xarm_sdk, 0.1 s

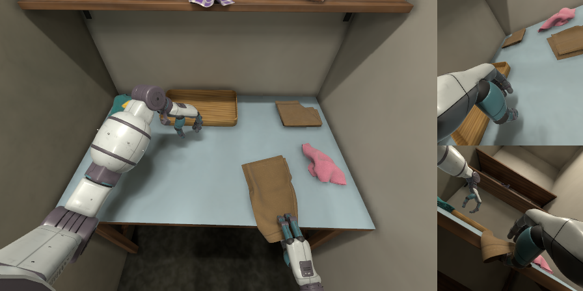R 350 -199 818, 85 16 -50, 49 10 86, 43, tips 22 27 153, 30 91 155, 6 91 155. L 700 176 902, 0 0 -100, -68 74 0, 45, tips 21 -26 153, 30 -91 155, 6 -91 155. Base. Camera 125 6 1528, 63 5 -78, 8 -100 0
right.set_servo_cartesian([350.1, -198.8, 818.2, 120.2, 0.5, 101.0])
right.set_gripper_position(309)
right.move_thumb(21.6, 27.1, 153.5)
right.move_index(29.5, 91.0, 154.9)
right.move_middle(6.1, 90.6, 154.6)
left.set_servo_cartesian([699.5, 176.1, 902.2, 180.0, -0.2, -137.4])
left.set_gripper_position(320)
left.move_thumb(20.9, -25.7, 153.2)
left.move_index(30.0, -90.7, 154.7)
left.move_middle(5.6, -91.1, 154.7)
base.move(0.0, 0.0, 0.0)

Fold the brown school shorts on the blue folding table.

right.set_servo_cartesian([347.1, -199.0, 817.2, 120.2, 0.5, 101.0])
right.set_gripper_position(234)
right.move_thumb(21.6, 31.1, 153.5)
right.move_index(29.5, 84.0, 154.9)
right.move_middle(6.1, 84.6, 154.6)
left.set_servo_cartesian([699.5, 176.1, 902.1, 180.0, -0.2, -137.4])
left.move_thumb(21.1, -26.0, 153.2)
left.move_index(29.9, -90.0, 154.7)
left.move_middle(5.6, -91.0, 154.6)
base.move(0.0, 0.1, 0.0)
